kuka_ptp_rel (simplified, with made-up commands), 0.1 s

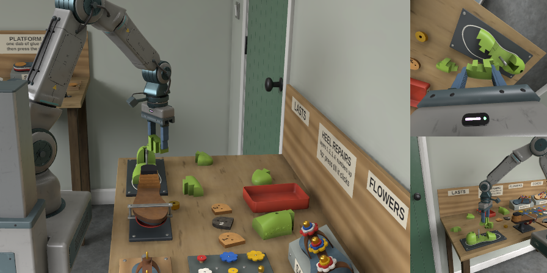R joints 42 22 3 112 -3 45 12, 410 -295 131, -1 -1 -100, 76 65 -1, 51. Torso joints 485. Base. Camera -1253 -422 709, 95 -1 -32, 0 -100 2

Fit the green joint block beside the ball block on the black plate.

PTP_REL {A1 -1.77, A2 -0.07, A3 -1.88, A4 0.68, A5 0.85, A6 -0.25, A7 7.64}
GRIP(37.7)
